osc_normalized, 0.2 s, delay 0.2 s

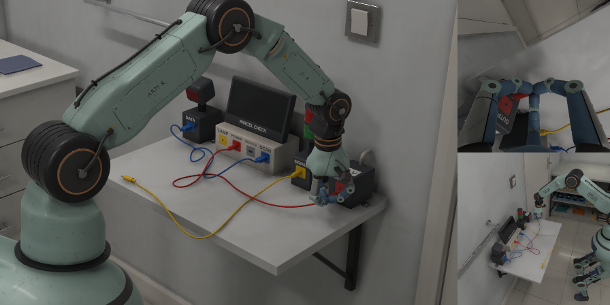R 531 -265 817, 9 -2 -100, -31 95 -5, 3, tips 0 -9 132, 7 3 131, -9 6 132. Base. Camera -916 -806 1666, 79 44 -43, 49 -87 1

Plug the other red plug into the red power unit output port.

[0.042, 0.006, 0.010, 0.006, 0.020, -0.006, 1.00, 0.000, 0.000, 0.000, 0.000, 0.000, 0.000, 0.000, 0.000, 0.000, 0.000, 0.000, 0.000]
